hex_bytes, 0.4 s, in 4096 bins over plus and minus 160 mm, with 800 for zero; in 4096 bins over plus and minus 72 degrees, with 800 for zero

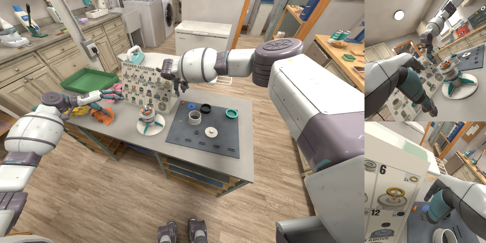R -8 561 697, -2 100 -1, 68 2 74, 21, tips 21 30 153, 23 87 155, 9 54 93. L -413 525 527, 52 80 28, -70 60 -39, 119, tips 21 14 152, 30 -130 154, 6 -130 154. Base. Head -6 52. Camera 701, 0 79 61, 100 0 0

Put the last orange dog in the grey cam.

8108FC9DB7FD7FD88CD31800800800800800800800800800800800800800800800000800800800800800800800800800800800800800800
